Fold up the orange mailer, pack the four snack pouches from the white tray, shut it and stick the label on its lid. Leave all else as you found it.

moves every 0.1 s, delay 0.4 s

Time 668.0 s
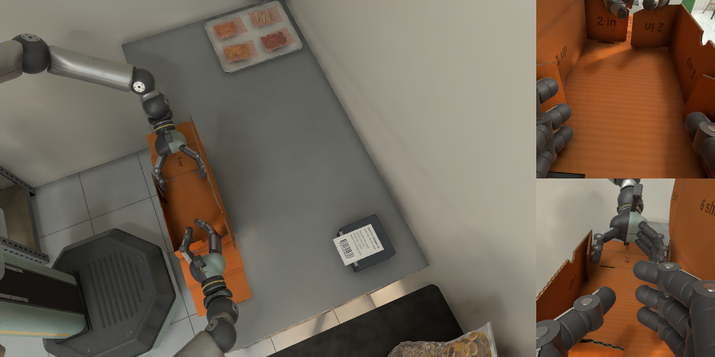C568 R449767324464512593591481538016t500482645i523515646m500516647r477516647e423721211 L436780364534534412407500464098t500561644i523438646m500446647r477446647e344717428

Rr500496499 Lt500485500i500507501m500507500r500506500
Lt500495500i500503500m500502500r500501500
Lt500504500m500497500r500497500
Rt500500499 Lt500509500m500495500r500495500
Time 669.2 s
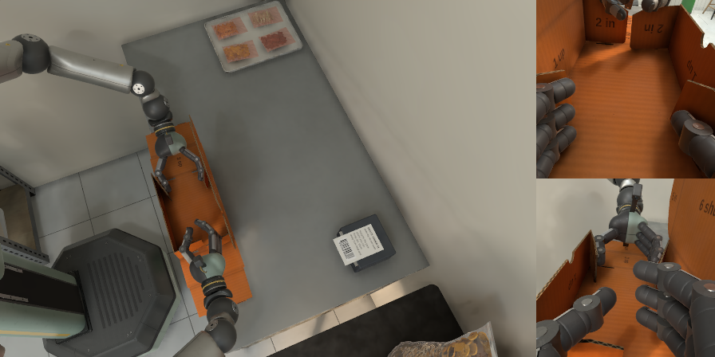C568 R449767324464511593591480538015t500483644i523516646m500516647r477515646e423721211 L436780363534534412407500464083t500550645i523450647m500449647r477449647e344717427

hold
Lt500502500
hold
R497511497 Lt500502500
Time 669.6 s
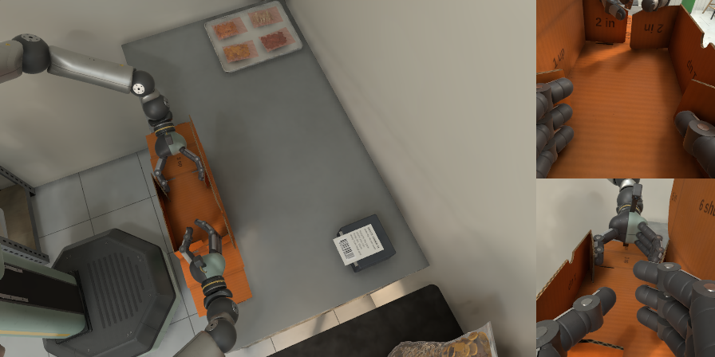C568 R449767324464511593591481538016t500482645i523516646m500516647r477516647e423721211 L436780363534534412407500464088t500552645i523448647m500447647r477447647e344717427

R497509497501500504500 Lr500499500
R497507497502500502500
R497505497502500502500
R496504498502499501500
R496504499502498501500r500498500
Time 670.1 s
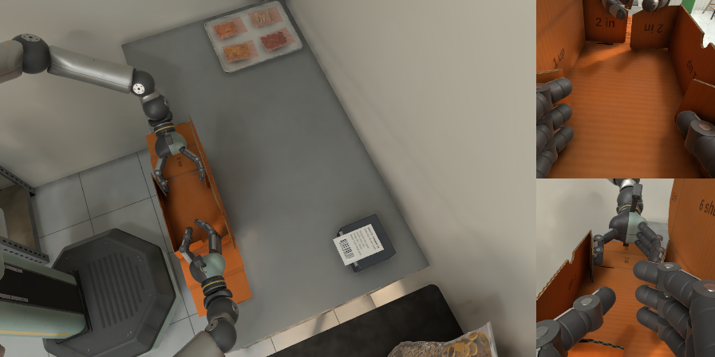C568 R449767324464512593590480538016t500482645i523516646m500516647r477516646e423721211 L436780363534534412407500464089t500554645i523448647m500446647r477447647e344717427

R495504500502497501500
R495504502502497500500
R495506502t500497501
R496509501501499500500r500500501
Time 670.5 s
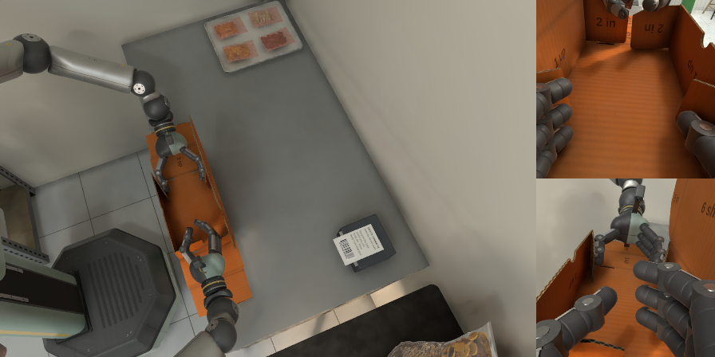C568 R449767324463511592590478539015t500484645i523515646m500516647r477515646e423721211 L437780363534534412407500464090t500554645i523448647m500446647r477446647e344717427

R496512500
R496516500
R496518500
Rt500496501r500499499
